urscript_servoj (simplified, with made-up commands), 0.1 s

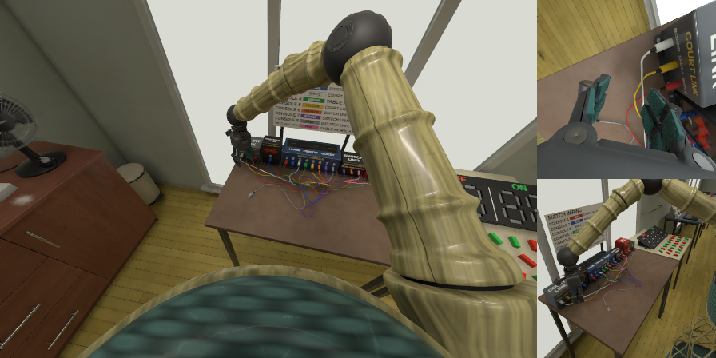R joints 117 -7 39 78 -40 -52 11, 795 168 102, 0 0 -100, 67 -74 0, 62. Torso joints 629. Base. Camera 129 4 696, 67 4 -74, 6 -100 0
servoj([2.0482, -0.1249, 0.6741, 1.3562, -0.7067, -0.9086, 0.1915])
rq_move(113)
set_torso([0.629])
set_base([0.000, 0.000, 0.0000])

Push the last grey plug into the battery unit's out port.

servoj([2.0543, -0.0654, 0.7256, 1.4574, -0.8042, -0.9011, -0.0628])
rq_move(109)
set_base([0.000, 0.000, -0.0001])
